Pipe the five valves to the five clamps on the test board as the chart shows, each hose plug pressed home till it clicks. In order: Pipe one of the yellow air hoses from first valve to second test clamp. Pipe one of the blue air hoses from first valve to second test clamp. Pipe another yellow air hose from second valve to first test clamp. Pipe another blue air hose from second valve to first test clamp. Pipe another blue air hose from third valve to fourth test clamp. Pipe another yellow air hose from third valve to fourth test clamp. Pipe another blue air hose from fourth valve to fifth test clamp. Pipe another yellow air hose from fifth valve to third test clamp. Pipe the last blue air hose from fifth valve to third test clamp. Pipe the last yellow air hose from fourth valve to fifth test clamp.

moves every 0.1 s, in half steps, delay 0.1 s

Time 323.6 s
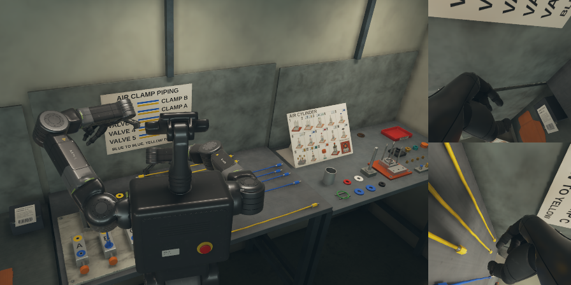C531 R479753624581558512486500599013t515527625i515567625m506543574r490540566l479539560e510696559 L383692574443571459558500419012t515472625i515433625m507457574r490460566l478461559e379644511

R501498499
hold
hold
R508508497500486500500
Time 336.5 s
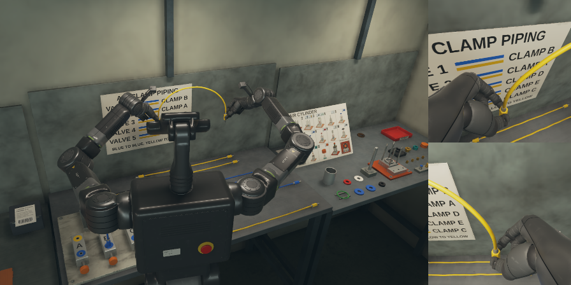C531 R525689636438578491485500599002t515535624i516559626m506545562r490543556l478542551e589675547 L448688616557579524539500408002t515464625i516441626m507455563r490457555l478458551e386689527

hold
hold
hold
R496496496
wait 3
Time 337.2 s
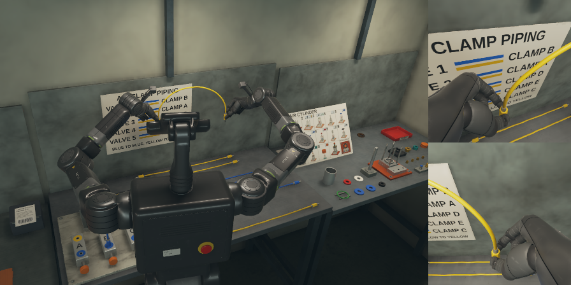C531 R525688636438578491485500599002t515535624i516559626m506545562r490543556l478542551e589675547 L448688616557579524539500408002t515464625i516441626m507455563r490457555l478458551e386689527

B499500502
B498498508
B495496516
B492495525
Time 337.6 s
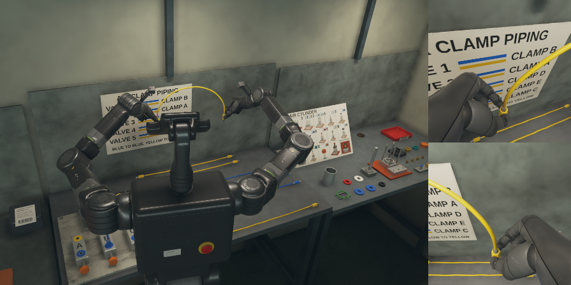C531 R522688636439578490484500599002t515535624i516559626m506545562r490543556l478542551e588675548 L446688615557579525540500409002t515464625i516441626m507455563r490457555l478458551e386689526

B490493534
B488491542
B485490550
B483488556
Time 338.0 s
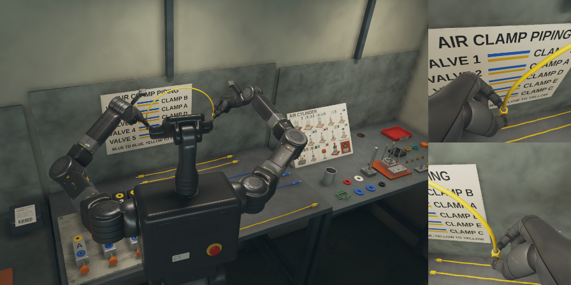C531 R508688635440578483473500596002t515535624i516559626m506545562r490543556l478542551e584675554 L434688606553579531550500414002t515464625i516441626m507455563r490457555l478458551e384689513

B482486563
B481485568
B480485572
B478484575
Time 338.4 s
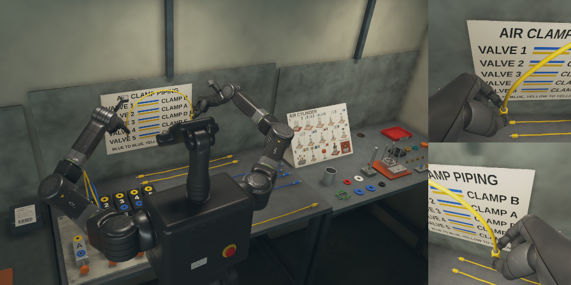C531 R483688631444578472455500589002t515535624i516559626m506545562r490543556l478542551e573675565 L416688588546579541566500425002t515464625i516441626m507455563r490457555l478458551e385689488

R498496496 B477483578
B476482582
B477482581
Rt502518494i502485495 B477482580
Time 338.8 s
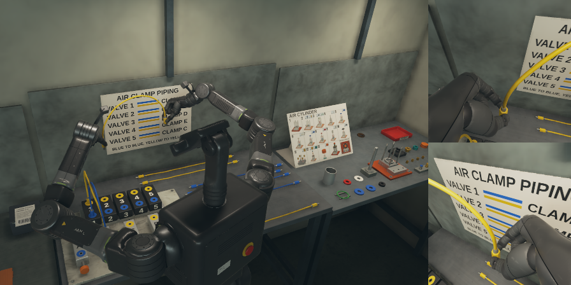C531 R454688618453578459434500575002t515535624i516559626m506545562r490543556l478542551e557675576 L399688560535579551582500443002t515464625i516441626m507455563r490457555l478458551e393689456

B477482581
B478483578
B479484575
B479484571
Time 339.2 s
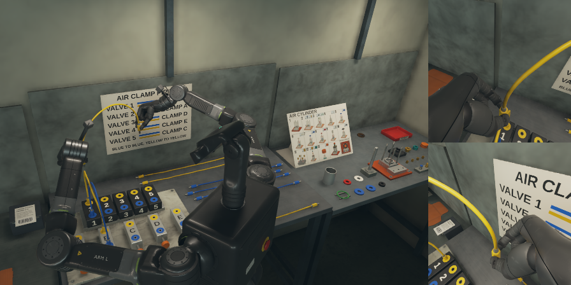C531 R428688599464578449418500557001t515536624i516560626m506545562r490543556l478542551e539675583 L389688530522579558594500465002t515464625i516441626m507455563r490457555l478458551e409689427

B480485566
B483487560
B484488555
B486490549
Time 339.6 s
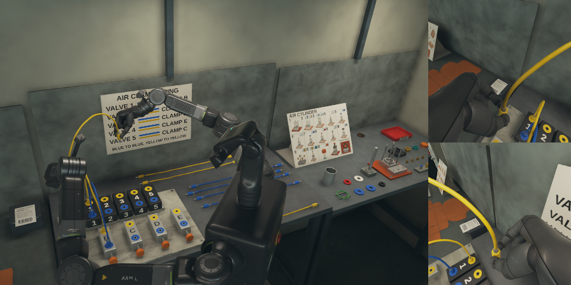C531 R412688579475578443409500540001t515536624i516560626m506545562r490543556l478542551e523675586 L387688504510579561599500484002t515464625i516441626m507455563r490457555l478458551e427689406

B488492541
B491493532
Lt500483493 B493495524
B496497515
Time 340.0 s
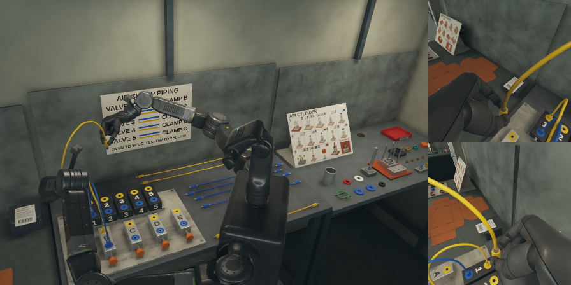C531 R404688566482578441404500530001t515536624i516560626m506545562r490543556l478542551e512675585 L388688488503579562600500495002t515464624i516441626m507455563r490457555l478458551e440689395

B498499506
hold
hold
hold
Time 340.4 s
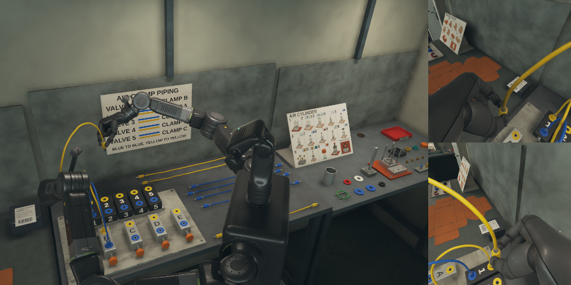C531 R403688564483578440404500528001t515536624i516560626m506545562r490543556l478542551e510675585 L388688486502579562600500497002t515464624i516441626m507455563r490457555l478458551e443689393

hold
hold
hold
hold
hold
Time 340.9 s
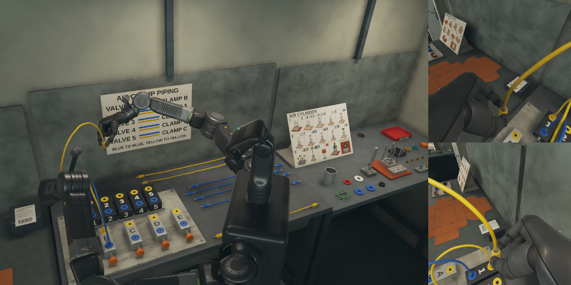C531 R403688564483578440404500528001t515536624i516560626m506545562r490543556l478542551e510675585 L388688486502579562600500497002t515464624i516441626m507455563r490457555l478458551e443689393

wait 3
R506514500 L501518501
R507532504500502500500 L503542505500502500500
R509556508 L503570511
R510570509500504500500 L504586514500504500500
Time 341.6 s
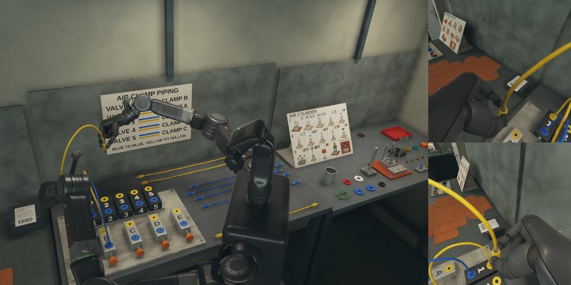C531 R403692565482578440404500528001t515536624i516560626m506545562r490543556l478542551e511677586 L388693487502579562600500496002t515464624i516441626m507455563r490457555l478458551e443692393

R513580512 L502596515
R513580512500504500500 L504596514501504501500
R513580512501504501500 L504594514e511544499
R510582509503504500500 L502594515500502500500
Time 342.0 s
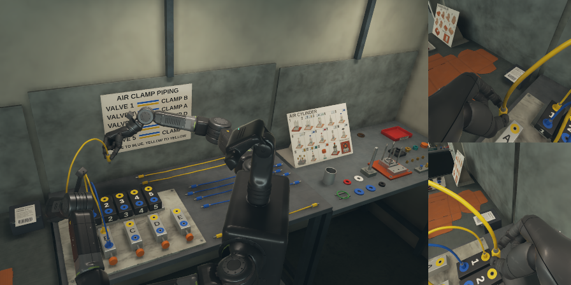C531 R405708568481578441405500531001t515536624i516560626m506545562r490543556l478542551e516683588 L389712491504579562600500494002t515464624i516441626m507455563r490457555l478458551e446703393

R501586499503504503500e507526501 L497592524500502500500
R489586485503504505500e500526497 L492588536499502501500
R477584469505502510500e481528491 L487580547497502500500
R466576457506500514500t501517494i503483494 L483574552497500500500t502480493i503519493
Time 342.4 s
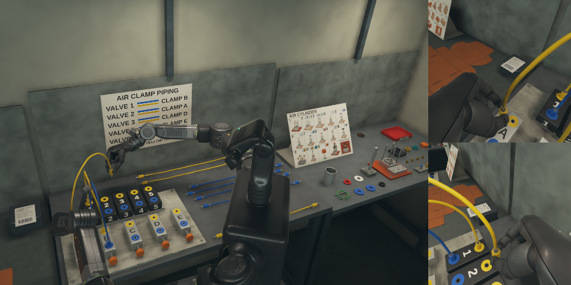C531 R405726568478579443406498534001t515536624i516560626m506545562r490543556l478542551e518689589 L388732496505579561600500492002t515464624i516441626m507455563r490457555l478458551e448711396

R469564459505500512500 L484562545t502477491i503523491
R481556470503500508500t501518493i503482493 L492556530t503474489i504526489
R491542484t501517494i503483494 L496542513499500501500t503472487i501529485
R498530493 L500532503t508475489i497526487
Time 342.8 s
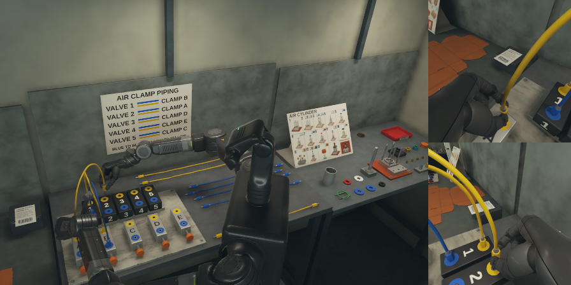C531 R399741561472579445406489533001t515536624i516560626m506545562r490543556l478542551e513695586 L385746506505580560600500492000t511462623i524443626m507455563r490457555l478458551e449715407

R503516497501502501500 L501518499t512483494i500519492m500500499
Lt513485495i501515494
Li502514495
hold
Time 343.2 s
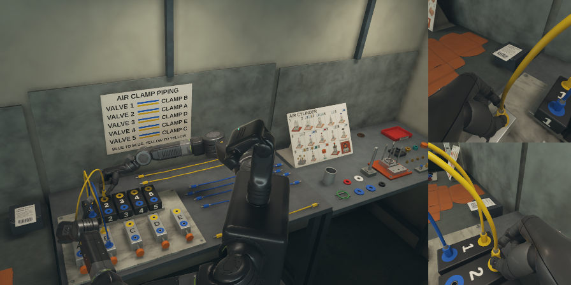C531 R398746560471579446407488534001t515536624i517559626m506545562r490543556l478542551e512697585 L385751507505580559600500491001t513465624i516442626m507455562r490457555l478458551e450717409

Lt502483494m500500501
hold
hold
hold
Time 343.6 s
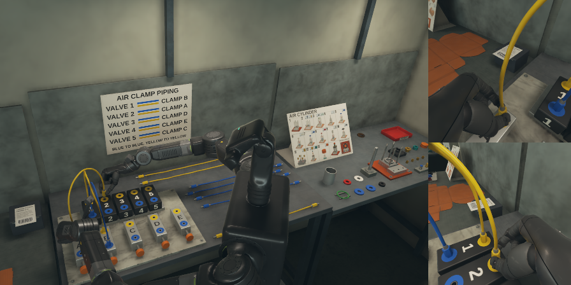C531 R398746560471579446407488534001t515536624i517559626m506545562r490543556l478542551e512697585 L385751507505580559600500491001t517464624i516441626m507455563r490457555l478458551e450717409

hold
hold
hold
hold
L503496497496500510500
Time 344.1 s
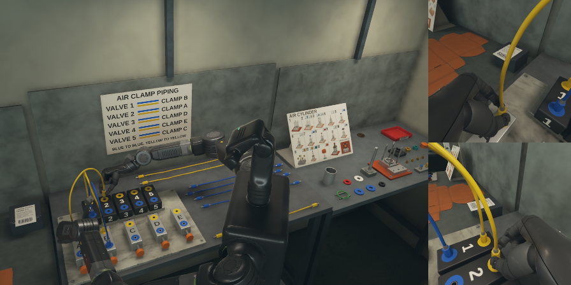C531 R398746560471579446407488534001t515536624i517559626m506545562r490543556l478542551e512697585 L385751507505580559600500491001t517464624i516441626m507455563r490457555l478458551e450717409

L504496498491500522500t500483494
L507496498491500522500
L506498500494500516500
Rt502517493i501484494 L503498497498500509500
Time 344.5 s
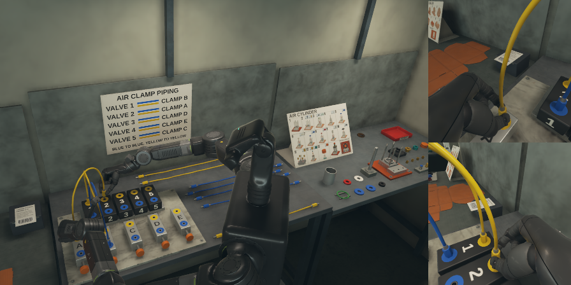C531 R398746560471579446407488534001t515536624i517559626m506545562r490543556l478542551e512697585 L385751507496583556599511491001t516464624i516441626m507455563r490457555l478458551e451718408

L503498497499500504500
hold
L501498499
hold
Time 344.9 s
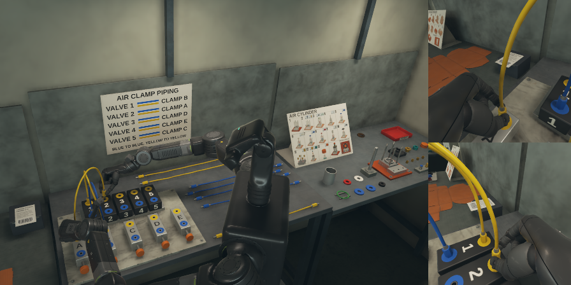C531 R398746560471579446407488534001t515536624i516559626m506545562r490543556l478542551e512697585 L385751506492584555599515491001t516464624i516441626m507455563r490457555l478458551e451719408

hold
hold
hold
R500498497
R500500497 L504498498
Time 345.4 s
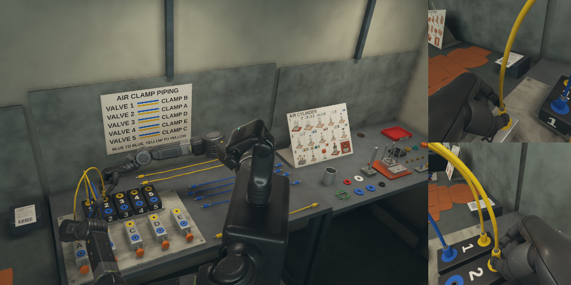C531 R398746560471579446407488534001t515536624i516559626m506545562r490543556l478542551e512697585 L385751507493583555599515491001t516464624i516441626m507455563r490457555l478458551e451719408

R500502497 L504502498
R500506497 L503506497t500484494i502516494
R501506496501500501500 L500506497500500497500
R503504494507500501500 L500504497500500494500
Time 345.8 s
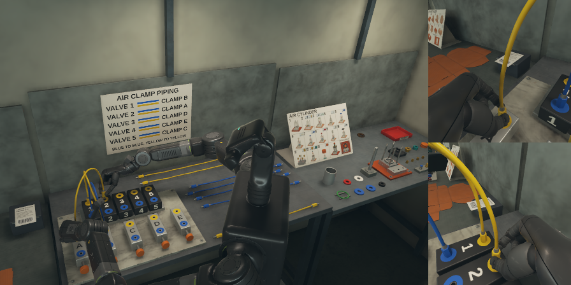C531 R398747560471579446407488534001t515536624i516559626m506545562r490543556l478542551e512698585 L385752507493584554599514491001t515464624i516441626m507455563r490457555l478458551e451720408

R504502496507500501500 L500500497501500496500
R503498497504500501500 L500500497
R503498497
hold
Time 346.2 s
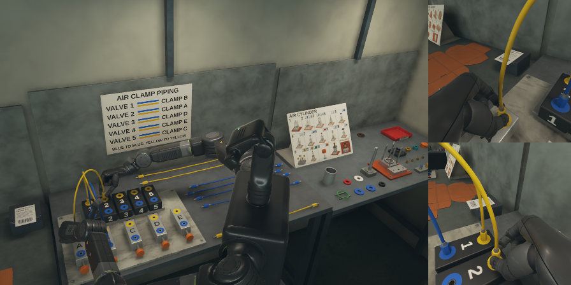C531 R398748560470581449407486533001t515536624i516559626m506545562r490543556l478542551e512698585 L385753507495583555599512491001t515464624i516441626m507455563r490457555l478458551e451719409

hold
hold
hold
R503504497 L501504499499500499500t502481493i504520492
R503512497501500501500 L501510499497500497500t502478491i504523490
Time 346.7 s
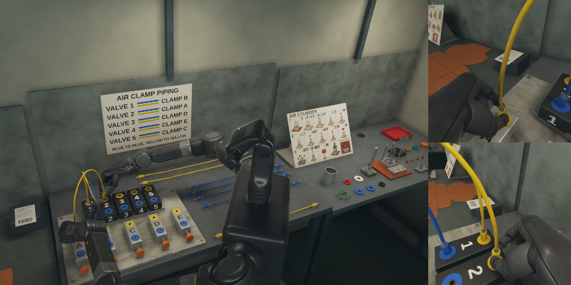C531 R398748560470581449407486533001t515536624i516559626m506545562r490543556l478542551e512698585 L385753507495584555599512491001t515464624i516441626m507455563r490457555l478458551e451719409

R504516498t500518494i503482494 L501514499497500497500t503475489i505526488e497494506
R504516498t500521492i504479492 L500512497t503472487i503529486
R504518498t501524490i505475490 L497512497t504469485i502531484
R503518497t501527488i505472487 L498514496t505468484i506532483
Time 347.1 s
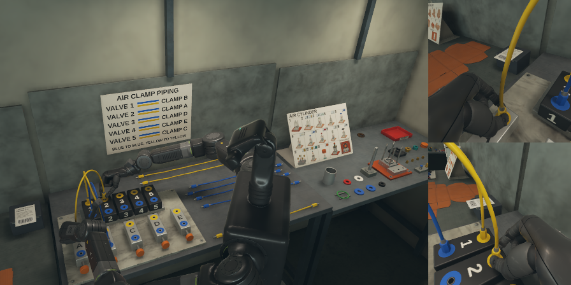C531 R398750560469580449407485533001t516537624i517560626m506545562r490543556l478542551e512699585 L385754507496584554599511491000t515463624i516442626m507455563r490457555l478458551e451718409

R503518497t501529486i505469485 L500512497
R504520498t502532484i507466482 L501514496
R506526500t501532484 L501516496
R506532500 L501518496
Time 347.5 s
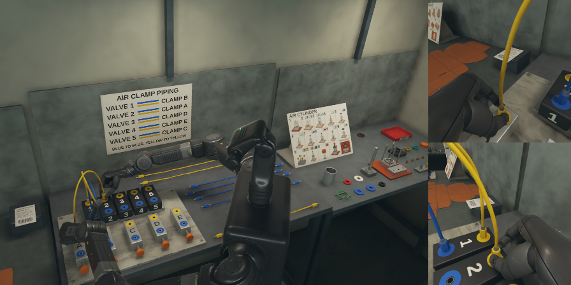C531 R398751560468580449407484533000t517538623i516560626m506545562r490543556l478542551e512699584 L385755507496584554599511491000t515463624i516441626m507455563r490457555l478458551e451719410

R505532497t500531485 L498526496
R505532497t501530485 L498532496
Re496500499 L500532494
Lt503470485i507534482
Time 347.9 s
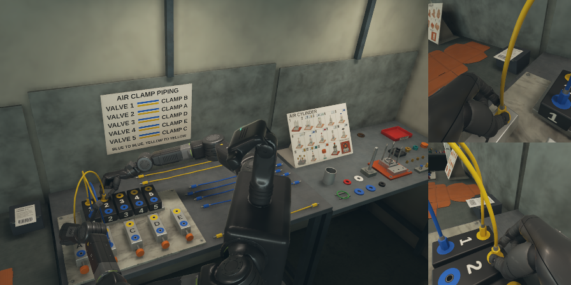C531 R398752560468580449407484533000t518538623i516560626m506545562r490543556l478542551e512701584 L385755507495584555599512491000t517462623i516441626m507455563r490457555l478458551e451719410

hold
hold
L500530494
L498534496
L498536496
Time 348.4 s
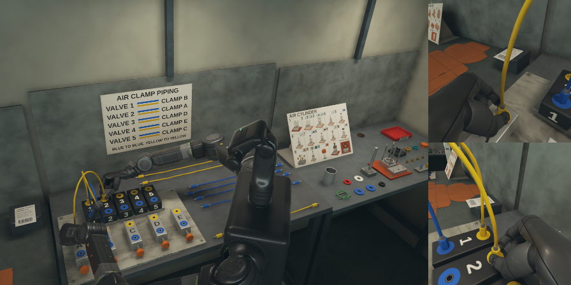C531 R398752560468580449407484533000t519538623i516560626m506545562r490543556l478542551e512700584 L385756507495583555599512491000t518462623i516441626m507455563r490457555l478458551e451720410

L500534497
hold
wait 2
R503516497t500516494i503481493 L500522497t500484494i503519493
R503510497t500499500i500499500 L501514499t500499500i500501500
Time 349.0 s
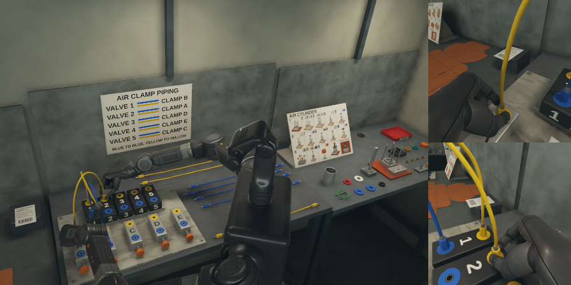C531 R398752560468580449407484533000t519538623i516560626m506545562r490543556l478542551e511700584 L385757507495583555599512491000t518462623i516441626m507455563r490457555l478458551e452720410

R503504497i500501500 L501506499t500501500i500499500
R503498497t500498500i500501500 L501498499t500502500i500499500
R503494497i500501499 Li500499499
R504492498t500498500i500502500 L504492496t500502500i500498500
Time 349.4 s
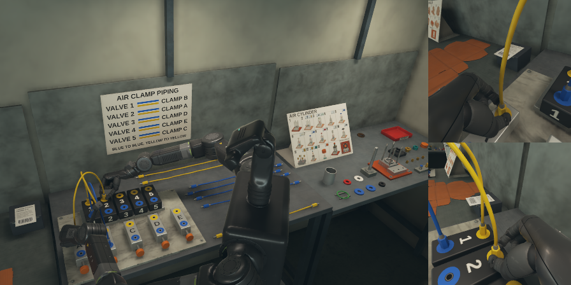C531 R398752560470581449407486533003t519536624i516562626m506545562r490543556l478542551e512699585 L385757507496585553599510491003t519465624i516439626m507455563r490457555l478458551e452720410

R506490508498500493500t498492500i499506499m500499504r500500503l500499503 L502492486500500494500t499507500i499494499m500502503r500502504l500501503
R510484519495500485500t497492500r500499504 L499488475499500489500t498508500m500501504r500501503
R519464530492500482500i499502499m500499508r500498507l501498506 L501470460499500486500t497505500i499497499m499501507r500502507l501502506
R528442538493500483500m500500504l500499503 L510450450501500487500m499500504r500501504l500501503e488472454
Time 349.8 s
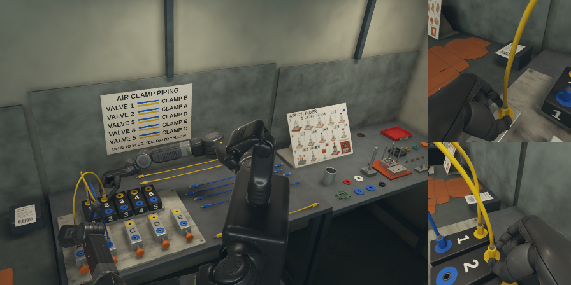C531 R400751563474581448406491533011t517530624i515567625m506544565r490542558l478541553e512698585 L384756504499585553599506491011t517471624i515434625m507456565r490458558l478459553e451719408

R538422539497500489500r500500504l500500503 L520426445500500492500l500500503
R543410530t499500501m500500502r500500502l500500502 L527410449m500500502r500500502l500500502
R539402522i500499500r500500502 L526402459r500500502
R531396520 L520394469m500500502r500500502
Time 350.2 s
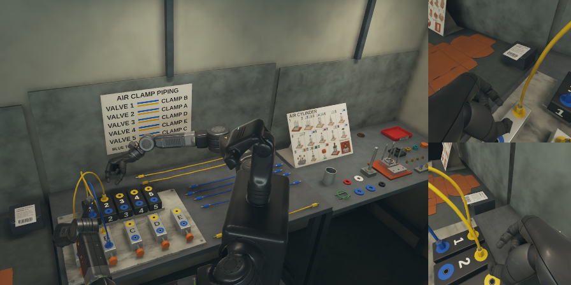C531 R407737570480581445406500534013t516527624i515568625m507544569r490541564l478540557e518692588 L388743494504585553600500491013t515472624i515433625m506456569r490459562l478460557e449713397

R518402510m500500502r500500502l500500501e513466506 L513392482m500500502r500500502l501500501e484448488
R506410503i500499500m500500502e501468501 L505388491m500500502e482442500
R503416497m500500502e493472499 L501388496m500500502e484440509
R503420497501498499500m500500502l501499501e491474498 L501392499499502499500m500500502r500501501l500501501e485440516
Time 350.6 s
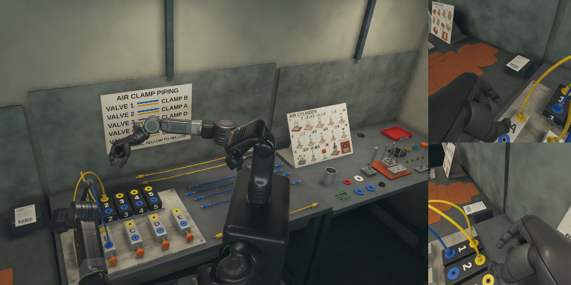C531 R411717573480581445406500534013t515528625i515567625m507543572r490541566l478540559e522685590 L390720490504585553600500491013t515472624i515433625m506457572r490459565l479460559e446703393

R514416499511500497500 L505398497489504501500m500500502e486430525
R526416501524502492500 L511414494476506503500
R536422505532502488500 L514424494469508505500
R536434505535502488500 L514436494466508505500
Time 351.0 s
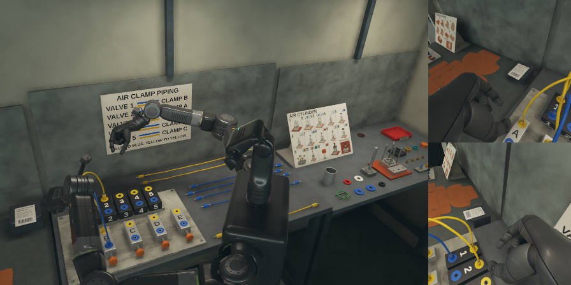C531 R413700574483586452406500534012t515528625i515567625m507543574r490541566l479539560e522678590 L391700489505589545599500489013t515472624i515433625m506457574r490460566l478461560e443689397

R530448503529502491500 L510450495470506503500
R521462500521502492500 L508464497479504503500
R511480499511500494500 L505482497489502501500
R505492497 L503492494496502502500
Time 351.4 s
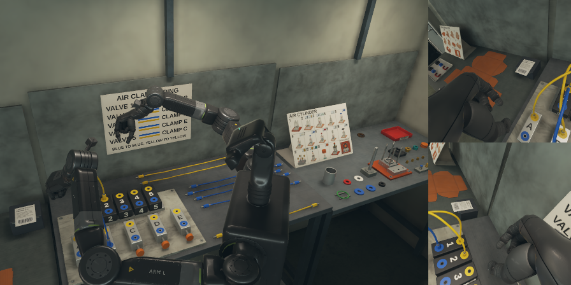C531 R420690576488595470407500536012t515528625i515567625m507543574r490541566l479539560e522672589 L393690488504596526599500484013t515472624i515433625m506457574r490460566l478461560e443677404

hold
hold
hold
B499499497
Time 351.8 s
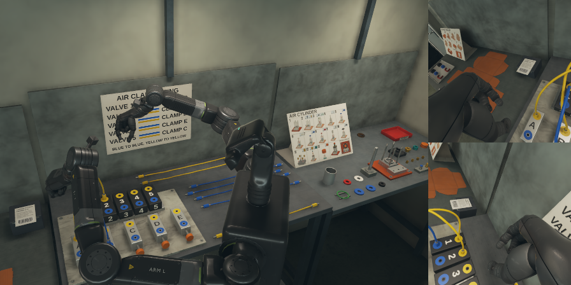C531 R420689576490595472406500535012t515528625i515567625m507543574r490541566l479539560e521671589 L393689488504597524599500483013t515472624i515433625m506457574r490460566l478461560e443676405

B495495489
B490491477
B485486465
B480481454
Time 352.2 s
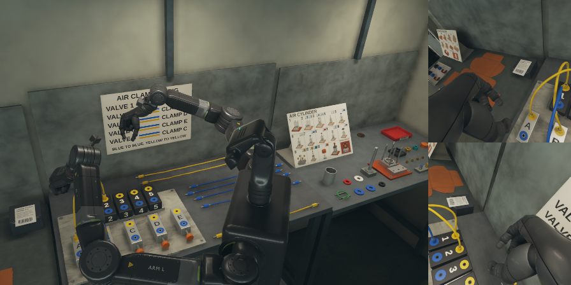C531 R426689581489596473408501538012t515528625i515567625m507543574r490541566l479539560e528671591 L396690494505597525598500480013t515472624i515433625m506457574r490460566l478461560e443677409

B476478445
B472475436
B469473430
R500498494501500501500 B467471426
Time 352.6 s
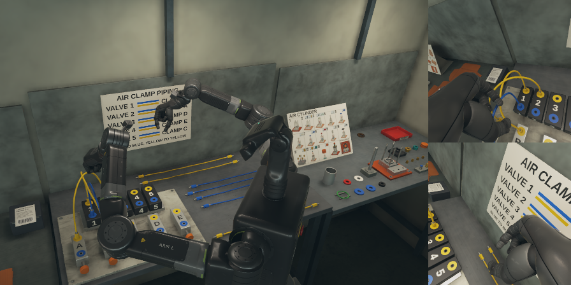C531 R460689605485595474415500553012t515528625i515567625m507543574r490541566l479539560e563671598 L417689524509597523593500464013t515472624i515433625m506457574r490460566l478461560e449676432

B466471425
R500496494 B466471424
B467472425
B469473429
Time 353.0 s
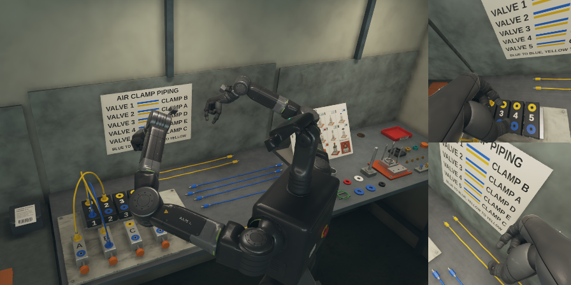C531 R514689628479595479429500571012t515528625i515567625m507543574r490541566l479539560e612671598 L453689559514597520583500444013t515472624i515433625m506457574r490460566l478461560e463677462

B471475434
B474478442
B478481451
B483484461
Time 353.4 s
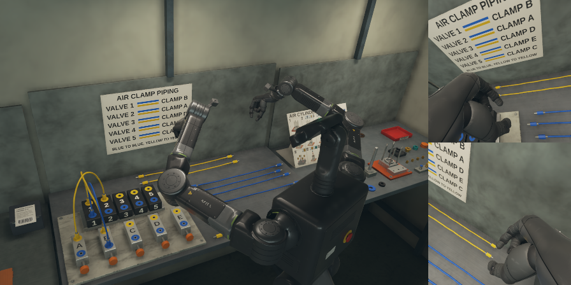C531 R563689637475595484445500583012t515528625i515567625m507543574r490541566l479539560e653671588 L490689581517597517570500429013t515472624i515433625m506457574r490460566l478461560e480677485

B489489473
L496500499 B494494485
hold
hold
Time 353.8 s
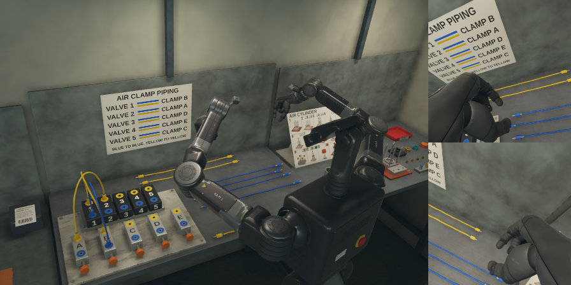C531 R586689638473595486453499588012t515528625i515567625m507543574r490541566l479539560e670671581 L508689589519597516563500423013t515472624i515433625m506457574r490460566l478461560e490677494

hold
hold
hold
hold
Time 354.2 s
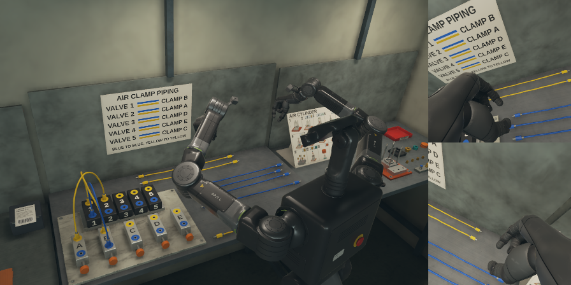C531 R584689638474596486452500588012t515528625i515567625m507543574r490541566l479539560e670671581 L506690589519597516564500423013t515472624i515433625m506457574r490460566l478461560e490677494

hold
hold
hold
hold
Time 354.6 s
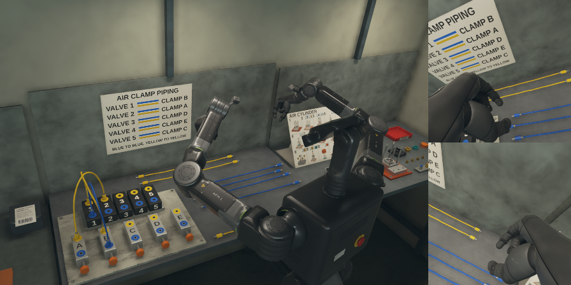C531 R585689638474595486453500588012t515528625i515567625m507543574r490541566l479539560e671671581 L507689589519597516563500423013t515472624i515433625m506457574r490460566l478461560e490677494

R507504493504500493500 L503504494496502507500
R513514488508500485500 L502512491491504513500
R520524483514502475500 L505524488486504522500
R524532482517502469500 L505532486482506527500
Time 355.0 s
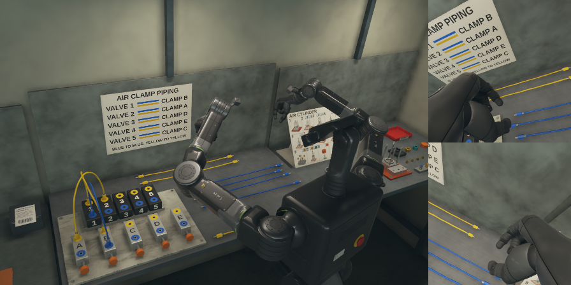C531 R586691637479597489452500588012t515528625i515567625m507543574r490541566l479539560e671671581 L507691589515598513562501422013t515472624i515433625m506457574r490460566l478461560e490676494

R526534480518502465500 L506536484479508529500
R529536480516502464500 L503536484479508529500
R527536479519502464500 L503536484480506531500
R527538479518502465500 L505534486480506531500
